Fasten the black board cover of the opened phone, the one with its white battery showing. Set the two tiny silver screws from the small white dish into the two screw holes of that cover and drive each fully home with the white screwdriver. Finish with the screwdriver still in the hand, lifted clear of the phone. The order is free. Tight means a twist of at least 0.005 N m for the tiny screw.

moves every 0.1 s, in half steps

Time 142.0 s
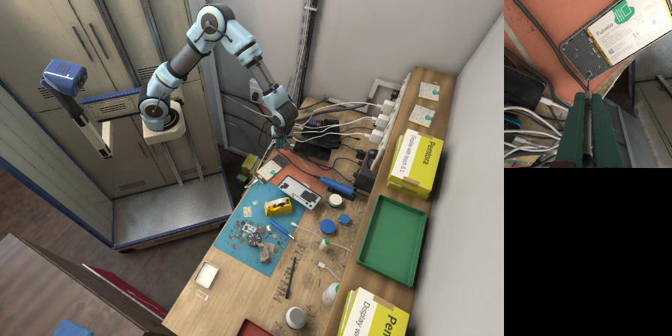C555 R523726429497597522401500486007e468609459

R501500501500398500500e517516481
R502502504500400500500e517516496
R502500504500400500500e523526534
R500500506500398500500e525536565
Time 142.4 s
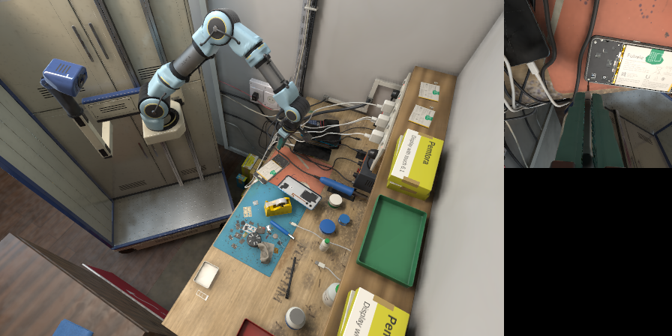C555 R524726430482597513439500421007e473613461

R500500506500398500500e518536573
R499500504500398500500
R499500504500396500500e493496523
R499498504500398500500e489494530
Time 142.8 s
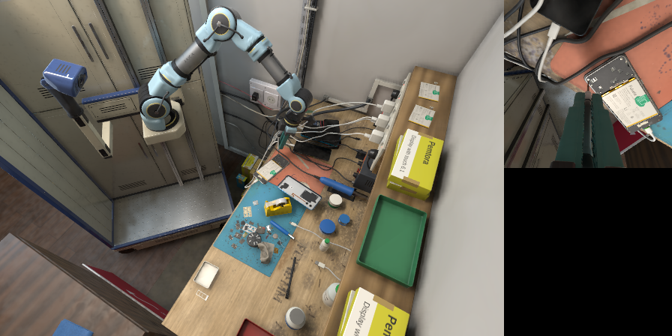C555 R524726430478598497513500401007e474616471

R498500506500406500500
R497504503500442500500
R499506501500480500500
R497506500
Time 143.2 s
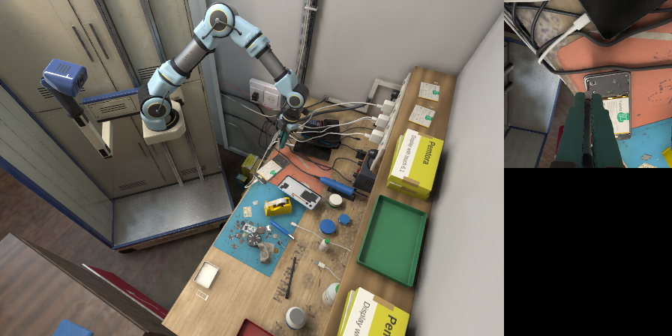C555 R524727431480597489547500412007e472614474

R497506500500504500500
R497506500500530500500
R499506499500556500500
R497506497499568499500
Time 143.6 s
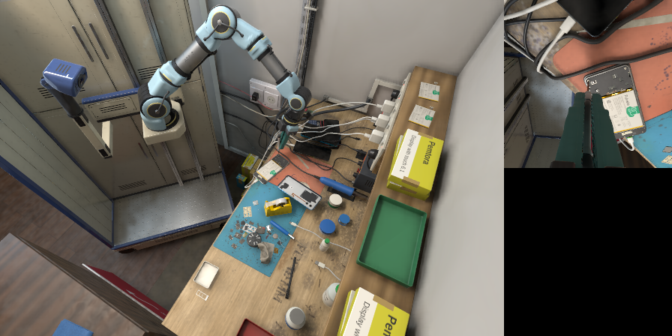C555 R524727430478597495522500402007e473616474

R496506499499570499500
R496506499499570499500
R496506499500570500500
R496506499500570500500
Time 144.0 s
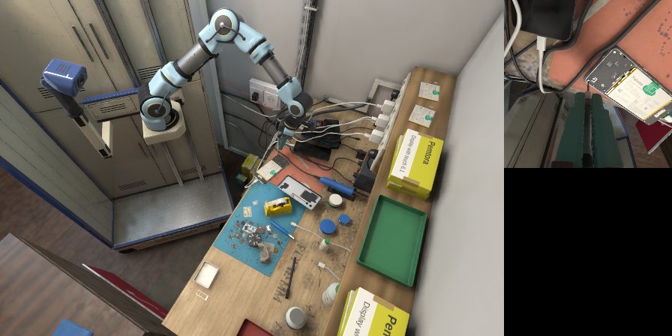C555 R524727430479597507470500405007e476619473

R496504499500570500500
R496504499499570501500
R496506499497570500500
R494506500499570499500e500496494
